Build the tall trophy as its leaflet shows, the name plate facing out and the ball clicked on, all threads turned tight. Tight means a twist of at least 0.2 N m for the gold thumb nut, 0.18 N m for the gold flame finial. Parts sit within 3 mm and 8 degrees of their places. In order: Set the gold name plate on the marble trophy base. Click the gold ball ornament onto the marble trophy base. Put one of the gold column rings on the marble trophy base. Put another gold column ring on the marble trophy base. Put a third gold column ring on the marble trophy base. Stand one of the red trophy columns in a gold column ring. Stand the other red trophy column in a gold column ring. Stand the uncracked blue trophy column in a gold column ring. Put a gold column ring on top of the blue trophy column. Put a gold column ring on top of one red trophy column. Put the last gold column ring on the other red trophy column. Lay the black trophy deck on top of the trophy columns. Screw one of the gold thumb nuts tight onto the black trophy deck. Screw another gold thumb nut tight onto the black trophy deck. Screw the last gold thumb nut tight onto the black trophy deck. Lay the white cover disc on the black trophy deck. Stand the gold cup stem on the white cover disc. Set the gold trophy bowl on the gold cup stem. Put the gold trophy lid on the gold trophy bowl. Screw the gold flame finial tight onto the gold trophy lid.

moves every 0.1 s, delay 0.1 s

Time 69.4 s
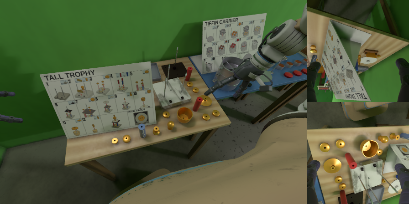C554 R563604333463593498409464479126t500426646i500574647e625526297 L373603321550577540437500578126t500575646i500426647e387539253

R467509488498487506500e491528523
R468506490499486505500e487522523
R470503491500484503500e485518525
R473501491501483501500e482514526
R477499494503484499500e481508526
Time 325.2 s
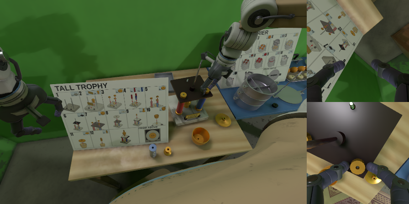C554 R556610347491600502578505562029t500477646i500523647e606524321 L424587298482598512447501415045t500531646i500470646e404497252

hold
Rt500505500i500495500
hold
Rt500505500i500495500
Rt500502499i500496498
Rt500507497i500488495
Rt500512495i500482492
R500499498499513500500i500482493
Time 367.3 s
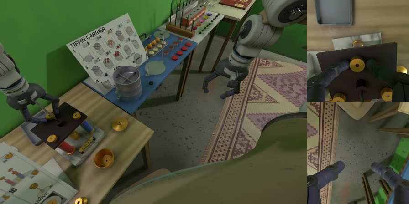C554 R558600334492600502409491540045t500469646i500531647e612524315 L403610316500600500544500590028t500523646i500478647e403526263

L500499498500447500500e505499502
L500498498500447500500e504498502
L500499497500448500500
L500499497500451500500e503501502
L500500498500468500500
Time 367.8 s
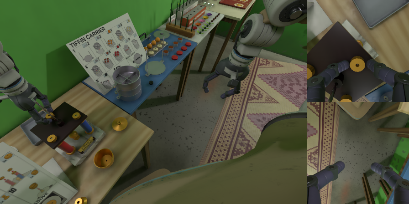C554 R558600334491600502409491540045t500469646i500531647e612524315 L403610316500600500460500592029t500523646i500478647e403525264

hold
L501499497500498500500
L500499497
hold
Lt500496500i500505500
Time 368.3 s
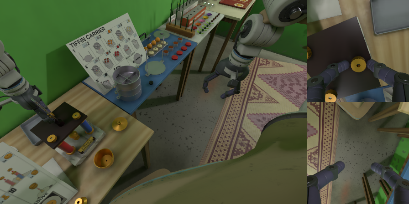C554 R558600334492600502409491540045t500469646i500531647e613524315 L403610316499600500435500576029t500523646i500478647e404525264

hold
Lt500496500i500505500
Lt500499500i500503499
Lt500494498i500510496
Lt500489496i500517493
L500499498500504500500t500487495i500518493
L500499498500522499500t500487495i500518493
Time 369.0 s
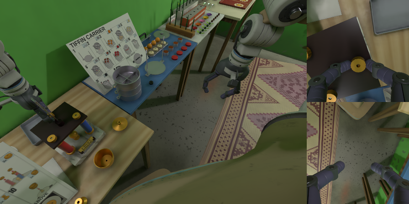C554 R558600334492600502409491540045t500469646i500531647e613524315 L403610316499600500436500577020t500520646i500483646e404525264

L500498498500541499500
L500498498501551500500
L500498498501554500500
L499498498500555500500
L500498499500553500500e504500502
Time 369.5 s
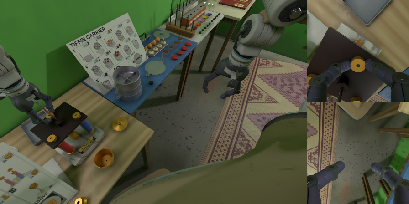C554 R558600334492600502409491540045t500469646i500531647e613524315 L403610316500600500510500599020t500519645i500482646e405520263

L500498498500554500500e502504502
L500499498500554500500e500503501
L500499498500555500500e501501501
L500498498500555500500
L500498499500553499500
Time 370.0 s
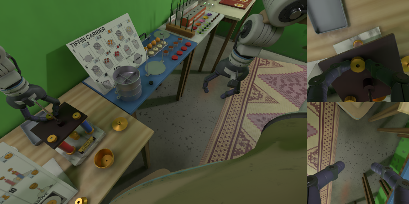C554 R558600334492600502409491540045t500469646i500531647e613524315 L403611316500600500589501546020t500519645i500482646e405520263

L500499498500549499500e504496501
L500498498501532500500
L500498498501512500500
hold
hold
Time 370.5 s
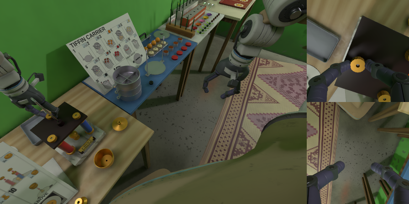C554 R558600334492600502409491540045t500469646i500531647e613524315 L403610316500600500599500489020t500519645i500482646e405518263

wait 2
Lt500494498i500510497
Lt500501500i500501500
Lt500502500i500498500
Lt500503500i500498500
hold
Lt500501500
L500499498500488500500t500499500
L500499498500467500500t500499500
L499499498500452500500
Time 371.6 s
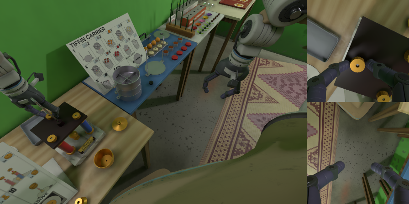C554 R558600334492600502409491540045t500469646i500531647e613524315 L403610316500600500600500502026t500522645i500479647e405519263

L500499497500446500500
L500498497500447500500
L500498498500447500500
L500499498500447500500
L500499498500447500500
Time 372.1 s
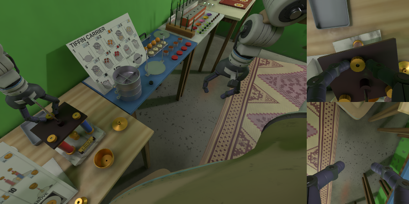C554 R558600334492600502409491540045t500469646i500531647e613524315 L403610316500600500554500584025t500521645i500479647e403524264

L500500497500446500500e503503502
L500499497500447500500
L500499498500447500500i500499500e502500502
L500500498500446500500t500501500
L500499498500458500500e503500502
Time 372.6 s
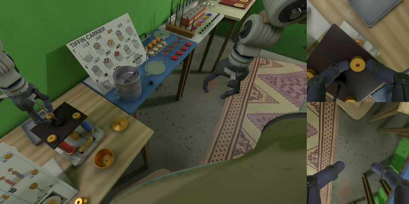C554 R558600334492600502409491540045t500469646i500531647e613524315 L403610316500600500469500595025t500521645i500479647e403525264

L500499498500479500500i500499500
Lt500501501
hold
hold
Lt500495500i500505500
Lt500494500
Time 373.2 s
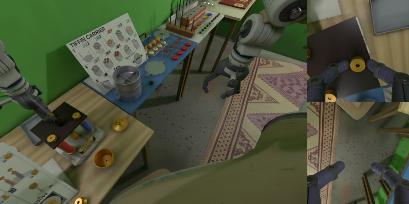C554 R558600334492600502409491540045t500469646i500531647e613524315 L403610316500600500436500577028t500523646i500478647e404525264

Li500505500
Lt500497499i500505498
L500499497t500492496i500513495
Lt500488495i500518493
L500499498500511500500t500488495i500517493
L500499498500532500500t500488495i500518493
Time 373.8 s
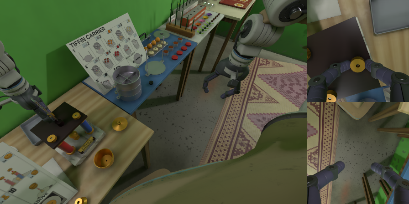C554 R558600334492600502409491540045t500469646i500531647e613524315 L403610316500600500437500578020t500519646i500482646e404525264

L500498498501548500500t500487495i500519493
L500498497501553499500
L500498497500553499500
L500499498500554500500e504499502
L500498498500554500500e502503502
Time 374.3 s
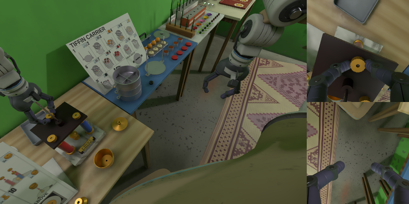C554 R558600334492600502409491540045t500469646i500531647e613524315 L403611316500600500530500595019t500518646i500482646e404521263

L500498498501553500500
L500499498501555500500e501503501
L500499498500553500500
L500499498500553500500e503502502
L500498498500554500500
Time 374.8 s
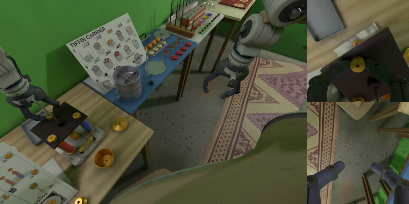C554 R558600334492600502409491540045t500469646i500531647e613524315 L403611316500600500596500527019t500518646i500482647e404521263

L500499498500542500500
L500498498500521500500
L500498498501506500500
hold
hold
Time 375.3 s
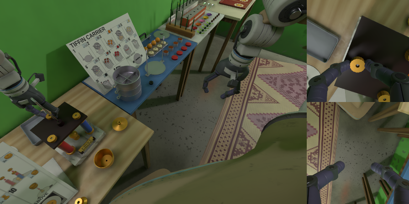C554 R558600334492600502409491540045t500469646i500531647e613524315 L403611316500600500599500489019t500518646i500482647e404519263

hold
Lt500494498i500510497
Lt500499500i500501500
Lt500502500i500498500
Lt500504500i500496500
hold
Lt500502500
hold
Lt500501500
L500498498500488500500
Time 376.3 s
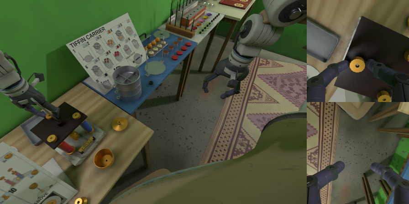C554 R558600334492600502409491540045t500469646i500531647e612524315 L403611316500600500599500490028t500522646i500477647e404519263

L500498498500467500500
L500499498500452499500
L499499498500448499500
L499499498500447500500
L500499498500447500500
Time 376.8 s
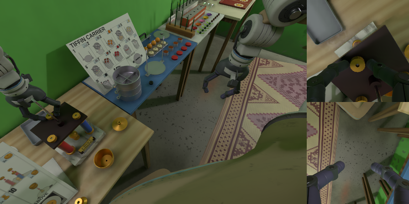C554 R558600334492600502409491540045t500469646i500531647e612524315 L403610316501600500587499549029t500523646i500477647e403522263

L501499498500446500500
L500499497500447500500e504504502
L500499497500446500500e503500501
L500498498500446500500e504499502
L500499498500446500500
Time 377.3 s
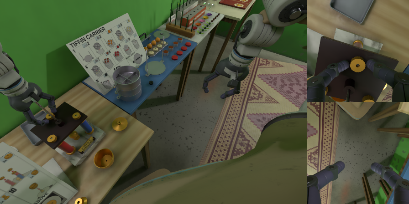C554 R558599334492600502409491540045t500469646i500531647e613524315 L403610316500600500498500600029t500523646i500477647e403524263

L500499498500446500500e504503503
L500501497500457499500
L500499497500478500500
hold
hold
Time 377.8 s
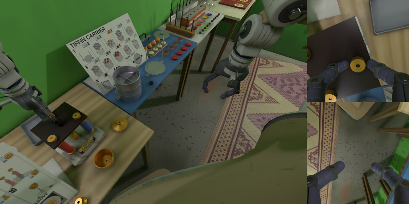C554 R558600334492600502409491540045t500469646i500531647e613524315 L403611316500600500435500576029t500523646i500477647e403526264

hold
L500499498t500495500i500506500
hold
Lt500495500i500506500
Lt500498499i500504498
Lt500493497i500511495
Lt500489495i500518492
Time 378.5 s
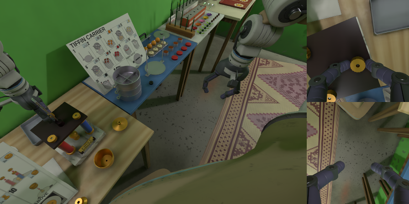C554 R558600334492600502409491540045t500469646i500531647e612524315 L403611316500600500435500576022t500520646i500481647e403526264

L500499498500512500500t500488495i500519492
L500498498500532500500t500487496
L500498498500547500500t500488496
L500498498500553500500
L500498498500553500500i500519493
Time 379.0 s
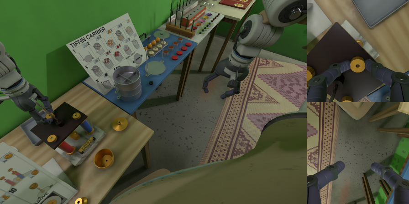C554 R558600334492600502409491540045t500469646i500531647e613524315 L403611316500600500490500600020t500518646i500482646e404523264

L500498498500552499500
L500498498500553499500e501497500
L500498498501554500500e499502500
L500499498501552500500
L500499498500553500500e503502502
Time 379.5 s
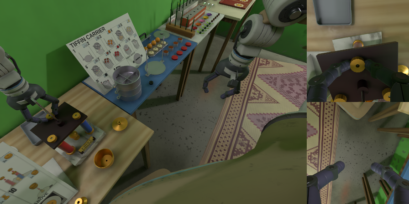C554 R558600334492600502409491540045t500469646i500531647e613524315 L403611316500600500576500565020t500518646i500482646e404521263

L500498498500554500500
L500499498500553500500
L500499498500541500500
L500498498500521500500
hold
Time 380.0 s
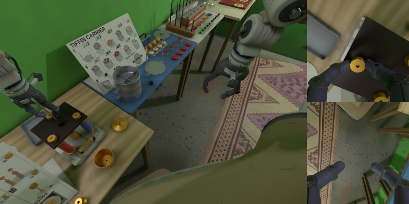C554 R558600334492600502409491540045t500469646i500531647e613524315 L403611316500600500600500493020t500518646i500482646e405519263

hold
Lt500491497i500515495
Lt500497499i500505499
L500498498t500501500i500499500
Lt500503500i500497500
Lt500503500
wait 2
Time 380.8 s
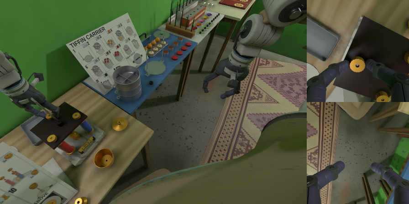C554 R558600334492600502409491540045t500469646i500531647e613524315 L403610316500600500600500493027t500522646i500478647e405518263

Li500499500
L500499498501497500500t500501500e499506501
L500499498501479500500
L499499498500459500500
L499498498500449500500
L500499497500448500500
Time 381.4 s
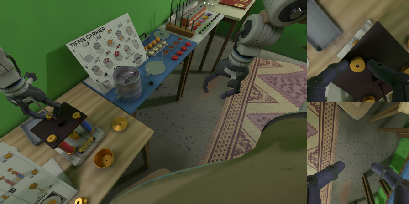C554 R558600334492600502409491540045t500469646i500531647e613524315 L403610316500600500591500541028t500523646i500478647e404522263

L500499498500448500500
L500499498500447499500
L500499498500448500500
L500499497500448500500e503503502
L501499497500447500500e503499501
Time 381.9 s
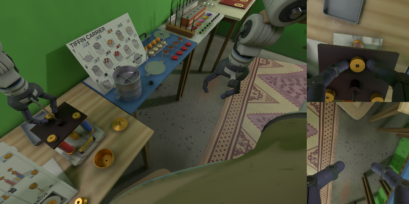C554 R558600334492600502409491540045t500469646i500531647e613524315 L403611316500600500518500598029t500523646i500478647e403526264

L500499497500448500500
L500499498500449500500e504502502
L500498498500452500500e503497502
L500499498500470500500
L500500497500488500500
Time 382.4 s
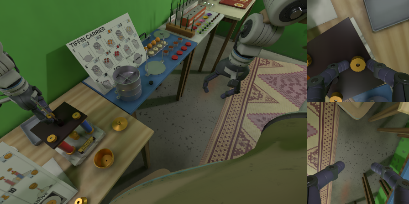C554 R558600334492600502409491540045t500469646i500531647e613524315 L403610316500600500442500582029t500523646i500478647e403525263

hold
hold
Lt500496500i500505500
hold
Lt500496500i500505500
Lt500499500i500502499
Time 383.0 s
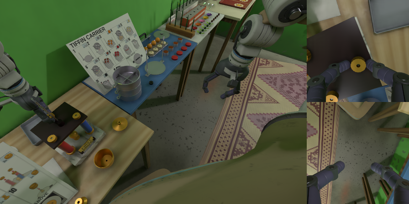C554 R558600334492600502409491540045t500469646i500531647e613524315 L403611316500600500439500579024t500521646i500480647e403525264

Lt500494498i500509497
L500499498t500489496i500516493
L500499498500503500500t500487495i500519492
L500498498500521500500t500487495i500519492
L500498498500541500500
L500498498500551499500
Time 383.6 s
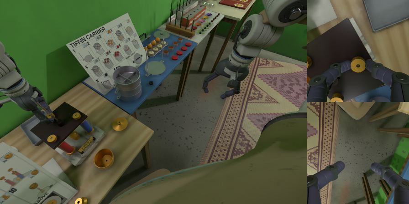C554 R558600334492600502409491540045t500469646i500531647e613524315 L403611316500600500465500593019t500519645i500483646e404524264

L500498498500553499500
L500498498501553500500
L500498498501553500500e503499501
L500498498500552500500e502504502
L500498498500554500500e502504502
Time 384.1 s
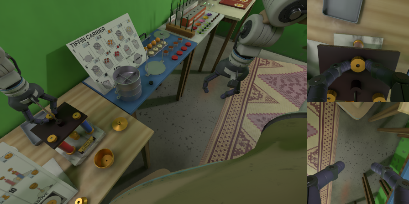C554 R558600334492600502409491540045t500469646i500531647e613524315 L403611316500600500557500582019t500519645i500483646e404521263

L500498499501554500500
L500498499501553500500e502500501
L500498498500553500500
L500499498500550500500
L501498498500532500500
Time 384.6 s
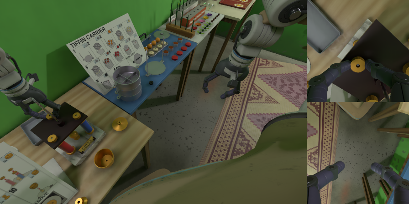C554 R558600334492600502409491540045t500469646i500531647e613524315 L403611316500600500600500500019t500518645i500482646e405520263

hold
L500498498500502499500
hold
hold
Lt500491497i500515495
Lt500497499i500505499
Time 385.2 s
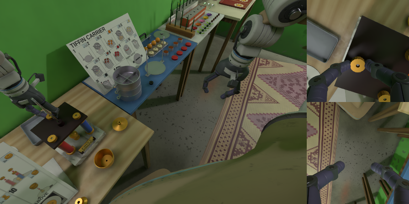C554 R558600334492600502409491540045t500469646i500531647e613524315 L403611316500600500599500489021t500519646i500481647e405519263

Lt500501500i500499500
Lt500503500i500497500
Lt500503500
hold
L500499498
Li500499500
L500499498500496500500
L500499498500478500500
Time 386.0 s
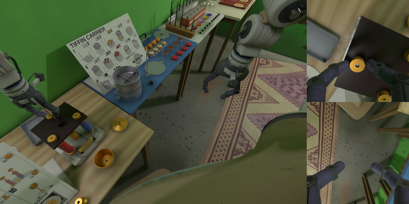C554 R558600334492600502409491540045t500469646i500531647e612524315 L403611316500600500599500489027t500522646i500479647e405519263

L500499498500458500500t500501500i500499500
L499498498500447500500
L499499498500447500500
L500499498500446500500
L500499497500447500500
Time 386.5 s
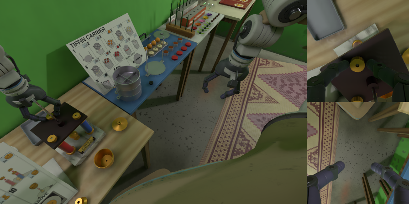C554 R558600334492600502409491540045t500469646i500531647e612524315 L403611316501600500576499565029t500523646i500477647e403524263

L500498497500447500500
L500499497500447500500e503504502
L500499498500447500500
L500499498500446500500e505502502
L500500497499446500500e504499502
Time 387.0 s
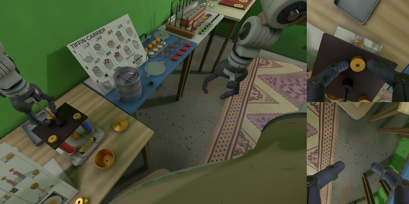C554 R558601334492600502409491540045t500469646i500531647e612525315 L403612316500600500489500599029t500523646i500477647e403527264

L500499498500449500500
L501499498500468500500e504500502
hold
hold
hold
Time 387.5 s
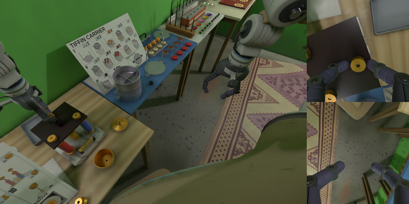C554 R558600334492600502409491540045t500469646i500531647e612524315 L403611316500600500436500576029t500523646i500477647e403525264

Lt500496500i500505500
hold
Lt500496500i500505500
Lt500499500i500502499
Lt500494498i500509496
Lt500489496i500516493
L500498498500503500500t500487495i500518493
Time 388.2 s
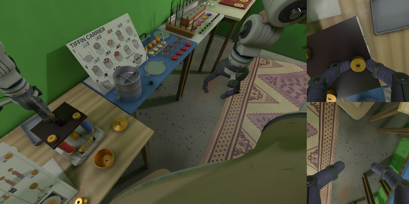C554 R558600334492600502409491540045t500469646i500531647e613524315 L403611316500600500436500577021t500520646i500482646e404525264

L499498498500522500500t500487495i500518493
L499498498501542500500
L499498497501551500500
L499498497500553500500
L499498498500553500500e505498502
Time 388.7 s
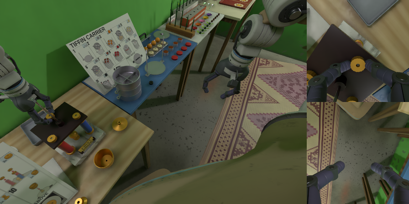C554 R558600334492600502409491540045t500469646i500531647e612524315 L403611316500600500491500600020t500519645i500482646e403523263

L499498498500553500500e504500502
L499498498501554500500e502501501
L500498498501554500500e501502501
L500498499501555500500e503503502
L500498499500553500500
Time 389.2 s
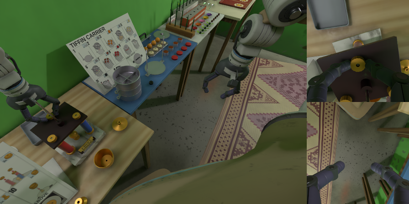C554 R558600334492600502409491540045t500469646i500531647e613524315 L403611316500600500584500554020t500519645i500482646e404522263

L500498499500554500500e504499502
L500498499501550500500
L500498499501531500500
L500498499500512500500
L501498499
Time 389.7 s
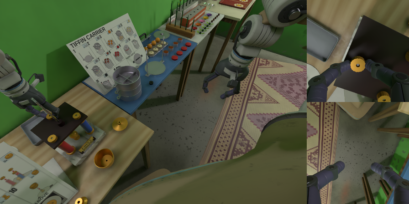C554 R558600334492600502409491540045t500469646i500531647e613524315 L403611316500600500600500490020t500519645i500482646e404520263

hold
Lt500491497i500514495
Lt500497499i500505499
Lt500501500i500499500
Lt500503500i500497500
hold
L500498498
L500498498500496500500
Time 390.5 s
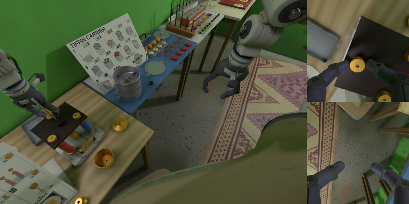C554 R558600334491600502409491540045t500469646i500531647e613524315 L403611316500600500599500489027t500522646i500478647e405520263

L500499498500478500500
L500499498500458499500
L499499497500448500500
L499499497500446500500
L500499498500446500500
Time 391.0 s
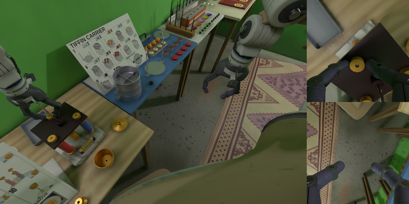C554 R558600334492600502409491540045t500469646i500531647e613524315 L403611316500600500587500549027t500522646i500478646e404523263

L500499498500447500500
L501499497500447500500t500501500i500499500e503507502
L500499497500447500500e502502501
L500499498500447500500e504501502
L500499498500446500500e504500502
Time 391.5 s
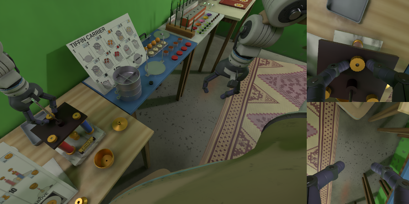C554 R558600334492600502409491540045t500469646i500531647e613524315 L403611316500600500518500598028t500523646i500478646e403526264

L500499498500446500500
L500500497500451500500e502504502
L500500497500468500500
L500499497500488500500
hold
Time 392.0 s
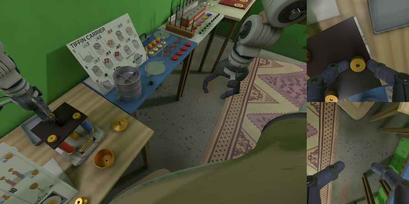C554 R558600334492600502409491540045t500469646i500531647e612524315 L403611316500600500436500577029t500523646i500478646e403527264

hold
Lt500496500i500505500
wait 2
Lt500501500i500501500
Lt500496498i500508497
Lt500490497i500515495
L500499498500504500500t500487495i500519492
